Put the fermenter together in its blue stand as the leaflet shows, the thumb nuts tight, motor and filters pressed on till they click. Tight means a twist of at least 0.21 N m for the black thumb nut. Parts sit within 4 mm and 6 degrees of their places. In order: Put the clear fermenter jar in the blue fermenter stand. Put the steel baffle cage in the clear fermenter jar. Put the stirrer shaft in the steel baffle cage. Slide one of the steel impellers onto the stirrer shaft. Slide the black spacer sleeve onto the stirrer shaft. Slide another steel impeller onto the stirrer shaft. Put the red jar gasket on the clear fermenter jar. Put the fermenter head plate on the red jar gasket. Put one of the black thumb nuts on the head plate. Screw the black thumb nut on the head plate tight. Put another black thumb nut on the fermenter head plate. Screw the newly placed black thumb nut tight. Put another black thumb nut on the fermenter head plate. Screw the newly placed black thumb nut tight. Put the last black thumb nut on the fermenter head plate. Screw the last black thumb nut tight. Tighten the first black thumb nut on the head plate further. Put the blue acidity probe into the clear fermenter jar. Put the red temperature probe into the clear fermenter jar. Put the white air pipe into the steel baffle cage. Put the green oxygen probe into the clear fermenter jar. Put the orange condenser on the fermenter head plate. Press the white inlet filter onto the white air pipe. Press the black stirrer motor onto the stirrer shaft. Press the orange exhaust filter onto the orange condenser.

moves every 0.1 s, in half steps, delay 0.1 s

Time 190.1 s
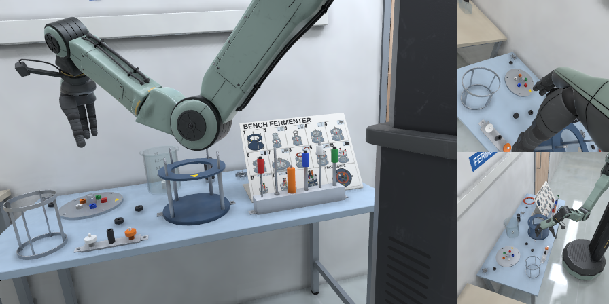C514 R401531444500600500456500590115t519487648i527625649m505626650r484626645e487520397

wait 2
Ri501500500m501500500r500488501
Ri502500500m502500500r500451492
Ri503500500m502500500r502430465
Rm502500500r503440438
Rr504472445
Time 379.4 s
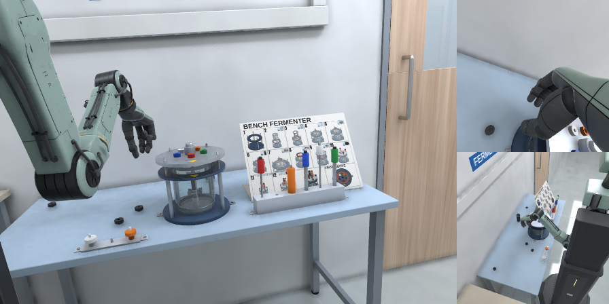C514 R418556502501600500520499598040t519526649i530586650m508586650r487548579e416542397

R403532521502474501500
R402532523501472503500
R402532523499472502500
R402530523501474503500
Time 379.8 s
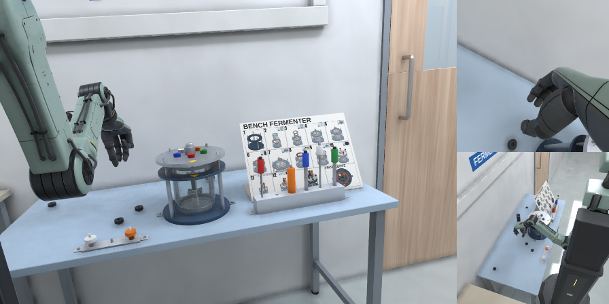C514 R396563506501600501500499600040t519526649i530586650m508586650r487548579e412542398

R402530523501474503500
R403530521501474503500
R402530523501474503500
R404532524502474501500
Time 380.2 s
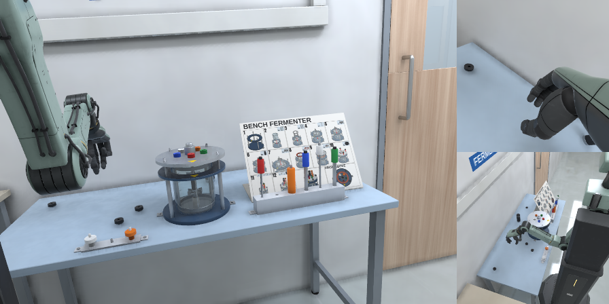C514 R374570511501600500480500598040t519526649i530586650m508586650r487548579e407540404

R404532524502474501500
R403534521501474503500
R403534521501474503500
R405538522501476503500
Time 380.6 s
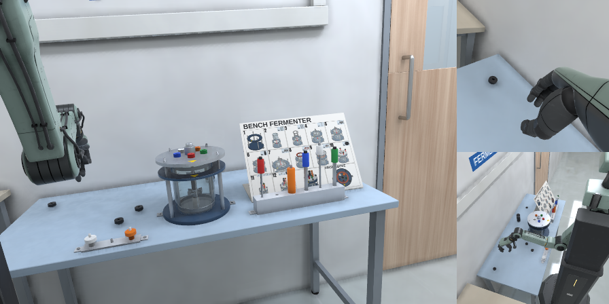C514 R352578516501600500460501592040t519526649i530586650m508586650r487548579e400536412

R407540523502476501500
R409540522502476501500
R417538520501478503500
R428536517502480504500
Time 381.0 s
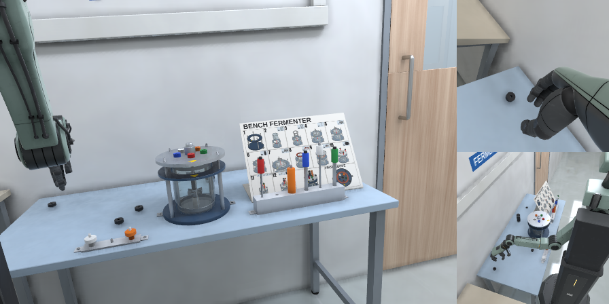C514 R331587520502600499444501583040t519526649i530586650m508586650r487548579e391529422

R444530514502484504500
R462522510501490503500
R481510505
hold
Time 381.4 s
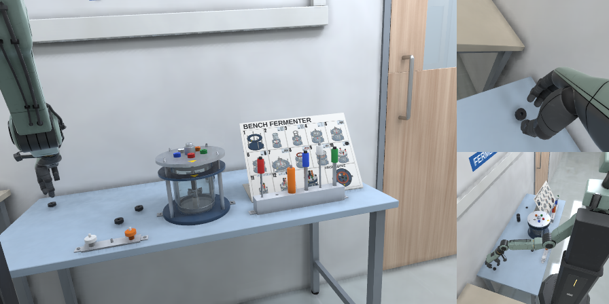C514 R318594523501600499434501575040t519526649i530586650m508586650r487548579e383520430

R502500501502500501500
hold
R502502501
R502516501
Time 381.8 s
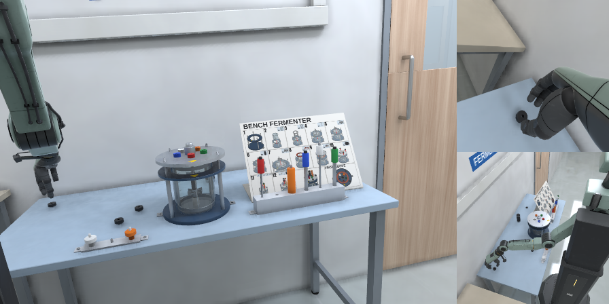C514 R317594523500600500434500575040t519526649i530586650m508586650r487548579e383520430

R502532501
R501538503
R501540503
R500534500
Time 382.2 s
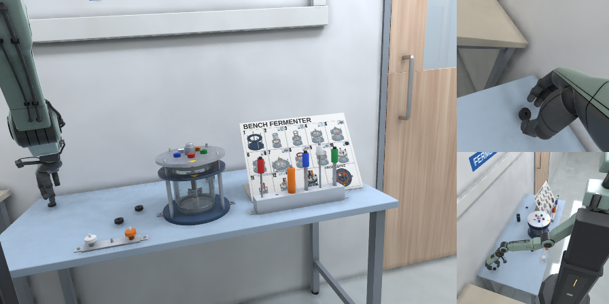C514 R318600523500600500434500575040t519526649i530586650m508586650r487548579e382518432

R501526498
R500512500
hold
hold
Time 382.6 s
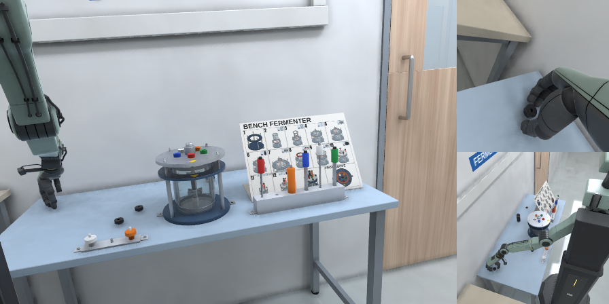C514 R318605524500600500434500575040t519526649i530586650m508586650r487548579e380515435

hold
Rt500501500
Rt500504500i500495500m500496500
Rt500506500i500494500m500495500
Ri500494500m500495500
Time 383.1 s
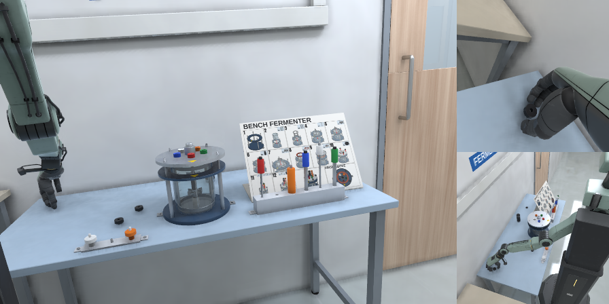C514 R318605524500600500434500575037t519527649i530583650m508584650r487548579e380515435

Rt500506500i500494500m500495500
Rt500506500i500494500m500495500
Rt500506500i500494500m500495500
Rt500507500i500494500m500495500
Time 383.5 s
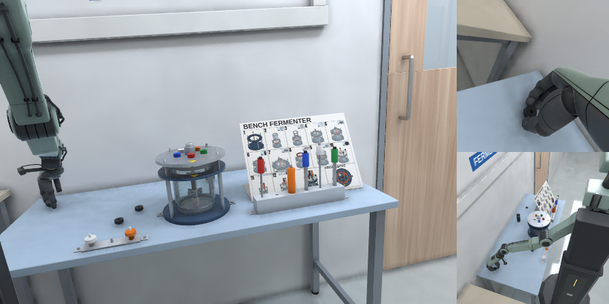C514 R318605524500600500434500575025t519532649i530576650m508577650r487548579e380515435

Rt500502499i500498499m500494499
Rt501508498i500496499m500497499
Rt502518495i499492497m499494497r500501497
R500502500t503528491i498488496m499491495r500500496
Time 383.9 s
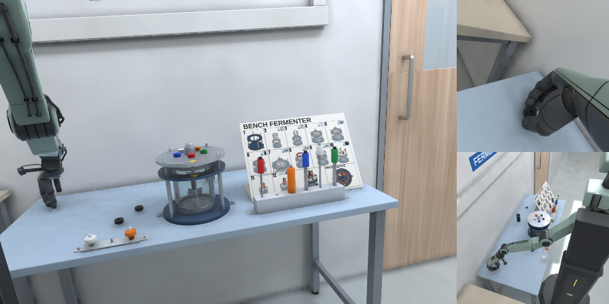C514 R318605524500600500434500575022t519533649i531573650m508574650r487548579e380515435

Rt503529491i498487496m499489495
Ri498486495r500500497
Rr500500497
Ri497486495m500489495r500500497
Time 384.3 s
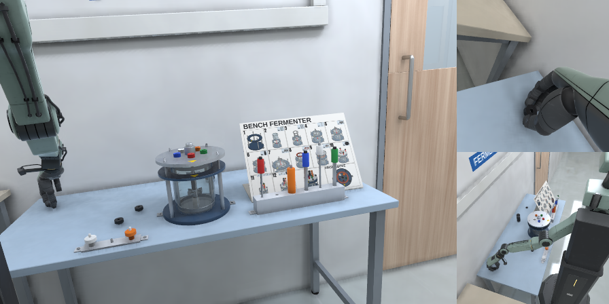C514 R318605524500600500434500575018t519536649i532573650m507574649r487548575e380515435

Rr500501497
Rt503526491r500501497
hold
Rr500501497
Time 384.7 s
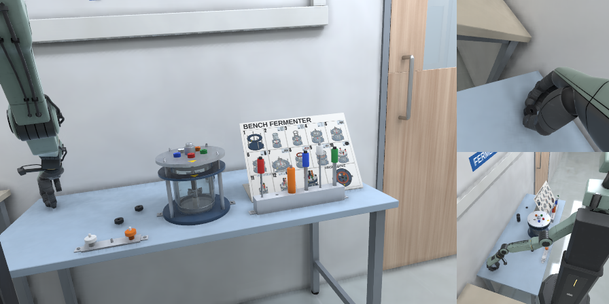C514 R318605524500600500434500575018t519536649i531573650m508574649r487549571e380515435

hold
R500494500
R500484500r500502499
R500470500
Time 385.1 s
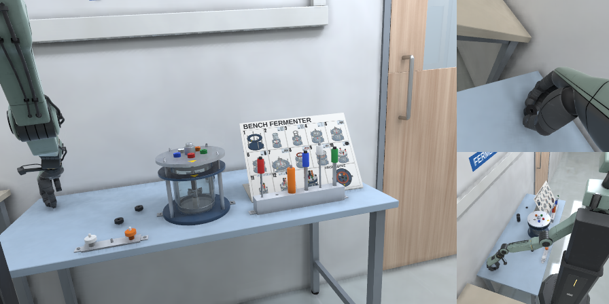C514 R318605524500600500434500575018t519536649i531573650m508574649r487550568e381516435

R500460500
R500458500
R500466500
R500476500
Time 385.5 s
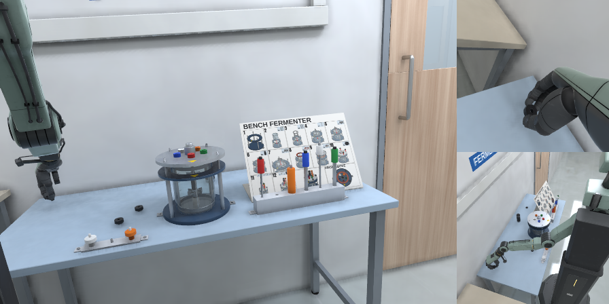C514 R318596524500600501434500575018t519536649i531573650m508574649r487552568e383519431

hold
hold
hold
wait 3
R501500503
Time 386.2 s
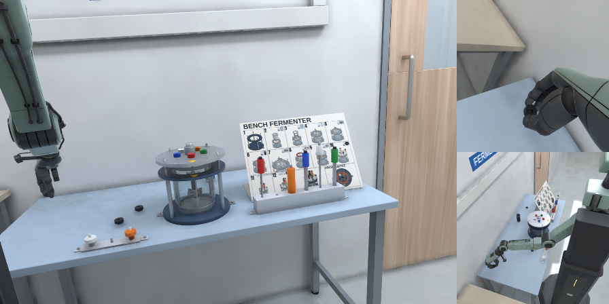C514 R318594524500600500434500575018t519536649i531573650m508574649r487552568e383520431

hold
hold
hold
R501496498
R501486498e500486500
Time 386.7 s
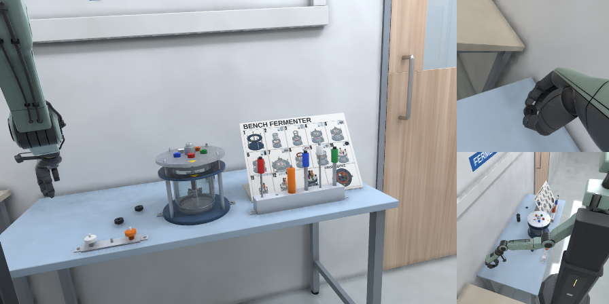C514 R318594524500600500434500575018t519536649i531573650m508574649r487552568e383520431

R500472500e499468502
R499458502e499460502
R498448499e501464498
R499452497i497485495m500489496e501464498
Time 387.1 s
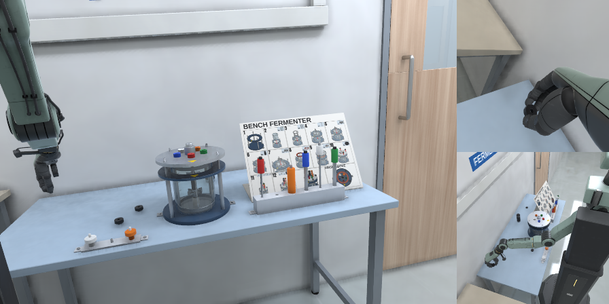C514 R318589524500600500434500575018t519536649i531573650m508574649r487552568e383514431

R501462498e500460500
R500462500e499458502
R500460500e499458502
R500458500e500458500
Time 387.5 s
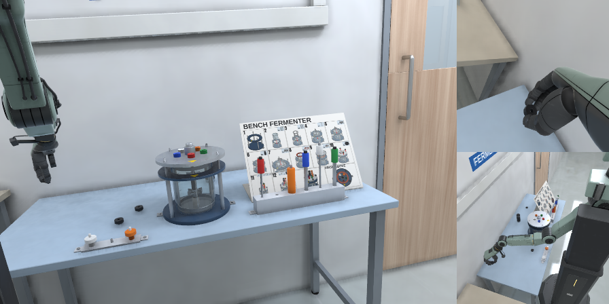C514 R318579524500600500434500575018t519536649i531573650m508574650r487552568e383506431

R501458498e500460500
R501458498e500460500
R500466500e499458502
R500480500e498462503
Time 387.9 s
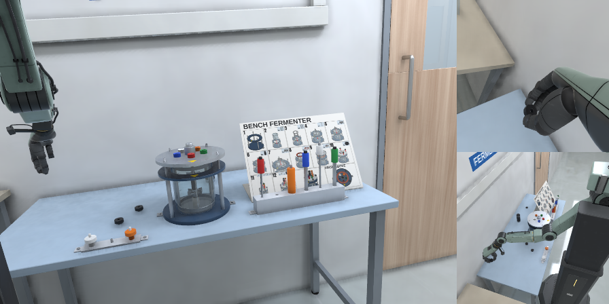C514 R318569524500600500434500575018t519536649i531573650m508574650r487552568e383497430

R500494500
hold
hold
hold
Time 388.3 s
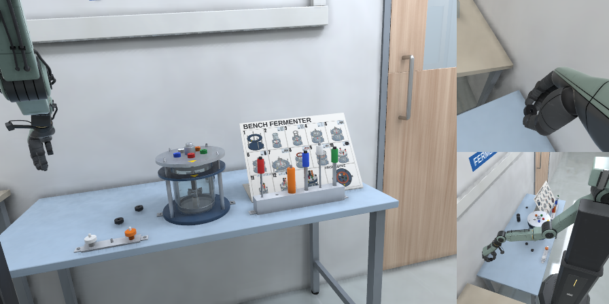C514 R318567524500600500434500575018t519536649i531573650m508574650r487552568e383492431

hold
R521496496
R545492493
R568490490
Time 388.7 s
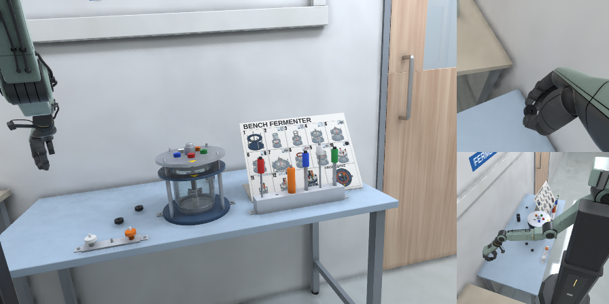C514 R321566523500600500434500575018t519536649i531573650m508574650r487552568e384493430

R584486490
R592488488
R596488488
R597486486
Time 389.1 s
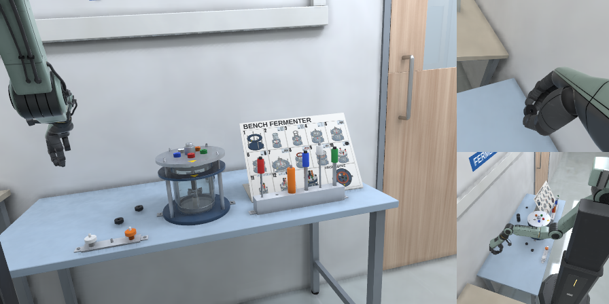C514 R340564521500600501434499575018t519536649i531573650m508574650r487552568e394501423

R597486486
R599486487t504525492i497484494
R599486487
R599488487
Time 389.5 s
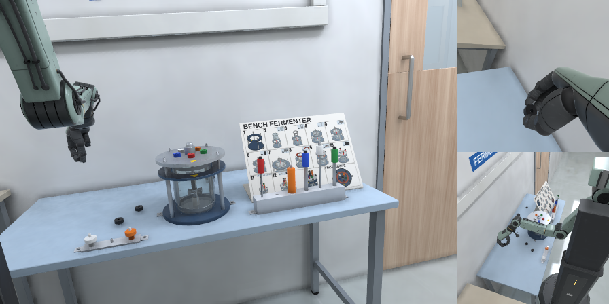C514 R361560518500600501434499575018t519536649i531573650m508574650r487552568e405507416

R599488487
R599486487
R599486487
R599486487
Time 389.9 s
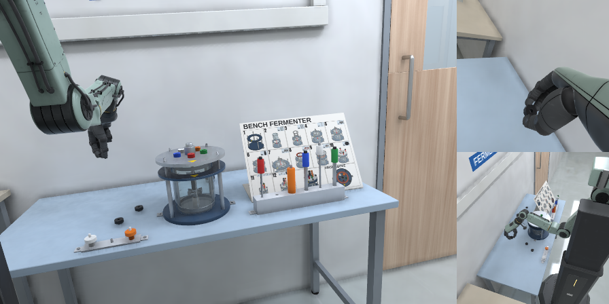C514 R383558516500600501434499575018t519536649i531573650m508574650r487552568e413510411

R599486487
R599486487
R599486487
R599486487
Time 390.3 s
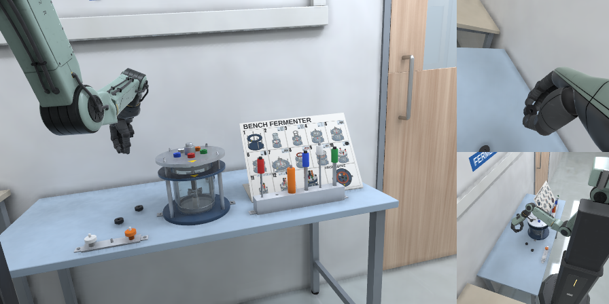C514 R405554513500600501434499575018t519536649i531573650m508574650r487552568e419511409

R599486487
R598486489
R596486488
R592488488
